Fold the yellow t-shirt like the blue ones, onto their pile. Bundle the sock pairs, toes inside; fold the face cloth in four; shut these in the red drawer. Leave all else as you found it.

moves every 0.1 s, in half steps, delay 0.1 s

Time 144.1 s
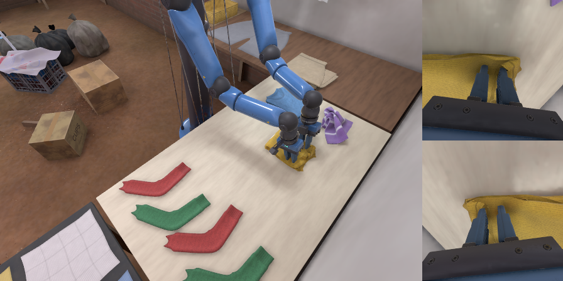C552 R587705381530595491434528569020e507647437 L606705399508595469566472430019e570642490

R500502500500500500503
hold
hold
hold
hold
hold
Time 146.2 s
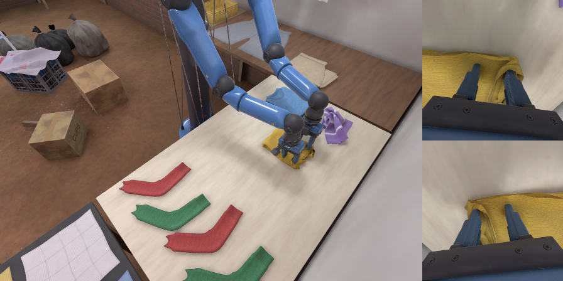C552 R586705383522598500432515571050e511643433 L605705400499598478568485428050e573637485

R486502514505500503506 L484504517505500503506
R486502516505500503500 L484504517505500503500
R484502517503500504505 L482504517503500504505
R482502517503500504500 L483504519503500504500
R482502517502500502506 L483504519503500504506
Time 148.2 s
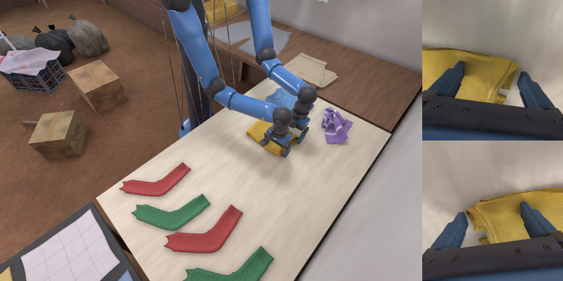C552 R573705396514599508431504572094e502651441 L592705414491599486569496428094e566646496

hold
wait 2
R500494500 L500496500
R498486500500500498497 L498486502498500500497
R498474502497500496500 L498474502498500498500
R497464505497500496491 L497464505497500496491
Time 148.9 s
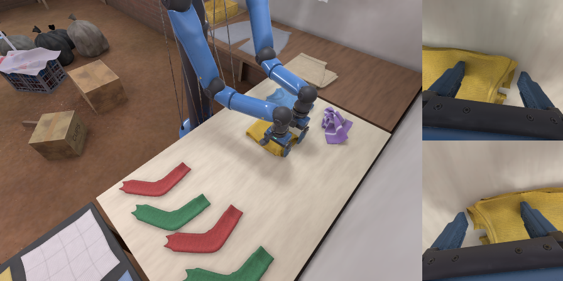C552 R572704396514599508431504572094e501651442 L592704414491599486569496428094e566647496

R492462511495500497500 L489464510495500495500
R483468519495500497493 L482470517495500495493
R472476529495500497500 L472474529495500497500
R465480536497500496494 L465478538495500497494
R460484541497500494500 L460484543497500496500
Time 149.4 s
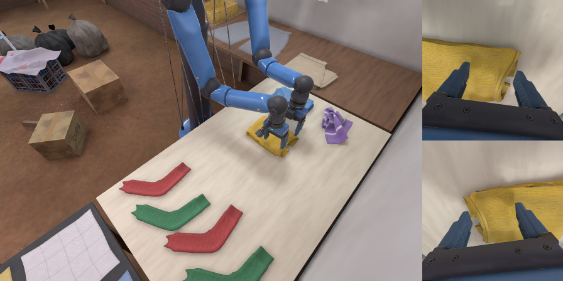C552 R568695401518598503431510572078e496654446 L588695418495598482569490428078e562651503

R458488543495500495495 L458488543497500496494
R460494543495500497500 L460494541495500497500
R463498538498500498495 L463498538495500497496
R465500538498500498500 L465502538
R465502538497500496495 L465502538498500498495
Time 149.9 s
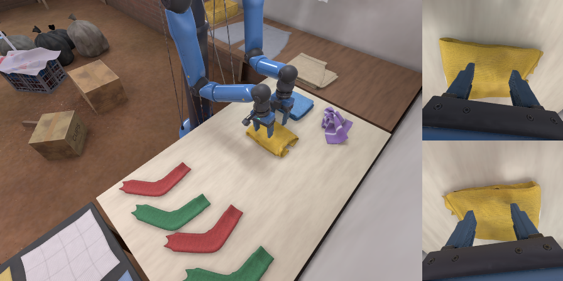C552 R557692412522598500432515572062e483659457 L577692430499597478568484429062e555657517

R463506538497500496500 L463504538497500496500
R463506538497500496497 L463506538497502496496
R467508533498500498500 L467508533498502498500
R472508529498500498500 L472510529498500498500
R483508521498500498500 L481508521
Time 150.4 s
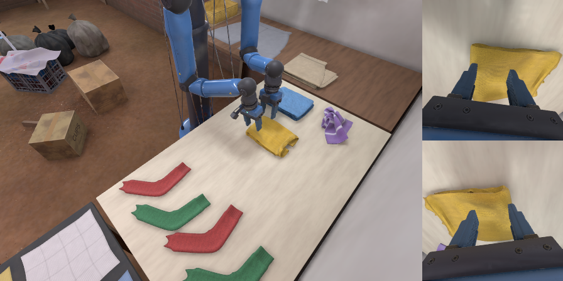C552 R547694423525597497432520571054e468661468 L566694441502597475567480429053e550660532

R490506512 L488504512
R495502505 L495502505500500500500
hold
hold
R500504500500500500497 L500504500
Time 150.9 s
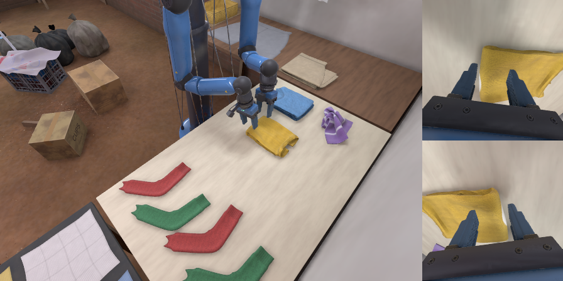C552 R545695426525597496433521571054e465661470 L564695443502597475567480429053e549660534

R500506500502500502500 L500506500502500502497
R502512500505500503500 L498512502505500503500
R504518497505500505500 L498518502505500505500
R504522497507500507500 L498522502505500507500
R502524498507500507497 L498524500507500507500
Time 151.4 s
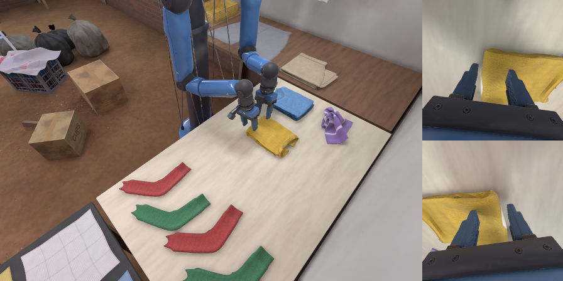C552 R545699425522598500432515572051e468661468 L564699444498598478568485428050e549660533

R500526498507500505500 L498526500507500505500
R502526500505500503500 L498526500505500505500
R502522500503500504500 L500524500503500504500
R500518500503500504500 L502520500502500502497
R500514500 L500514500502500502497
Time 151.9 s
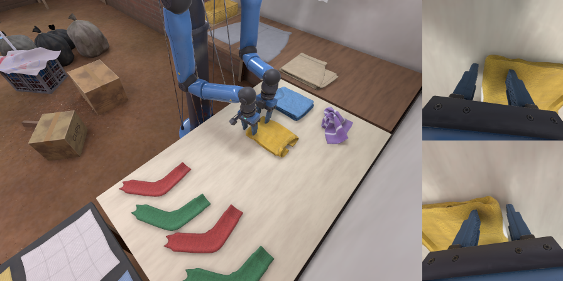C552 R546705425518598504431509572048e470661467 L563706444495598482568491428050e550660531

R500510500 L500508500
L500504500500500502497
hold
hold
hold
hold
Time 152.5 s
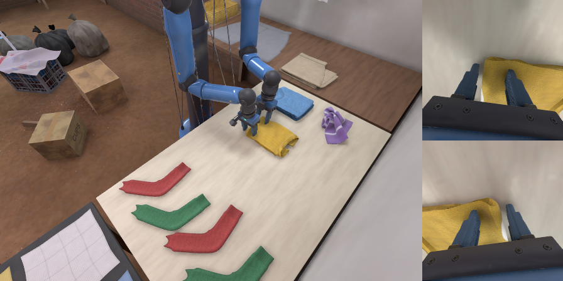C552 R546707425518598504431509572048e470661467 L564706444494598483569491428047e550660531

R500504500500500500495 L500504500502500500496
R504504497500500500490 L502504498500500500491
R503504495 L504504497500500500500
R503502495500500500485 L504504497500500498493
R504504497500500498500 L503504495
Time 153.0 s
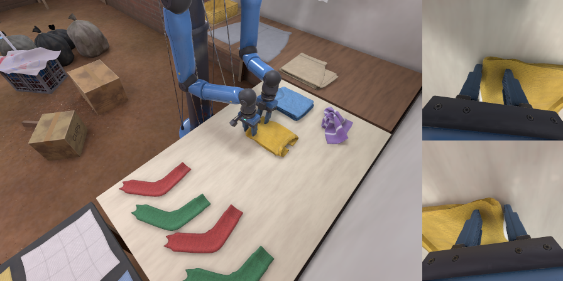C552 R546707424518598504432510572034e470661466 L564706443495598482568490428032e550660531

R504504497498500498494 L504504497498500500495
R503504495498500498500 L506504497498500498500
R504504497500500498495 L504506497498500498495
R504504497498500498500 L503504495498500498500
R503504495498500498493 L505504495497500496494
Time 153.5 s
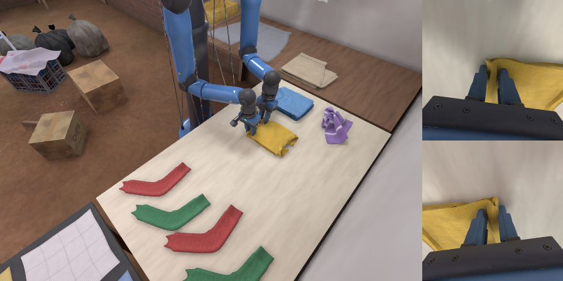C552 R547706423520598501432514572023e470661467 L565706442497598479568487428023e550660531

R505504495497500496500 L505506495497500496500
R503504495495500497500 L504506497497500496500
R502504498
hold
L502504498500500500500
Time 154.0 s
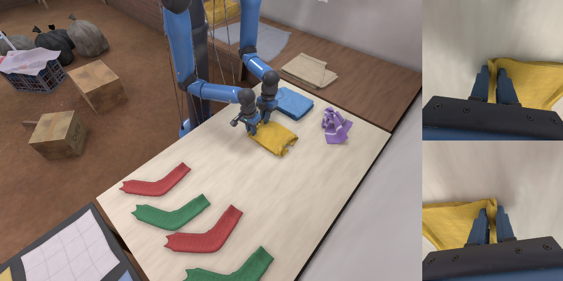C552 R548706423523597498432517572017e469661467 L566706441500597477568483428018e550660532

R500504498500500500492 L502504500500500500491
R500504498500500500492 L502506500500500500491
R500504500500500500492 L502506500500500500491
hold
R500506498502500502495 L502504500502500500492
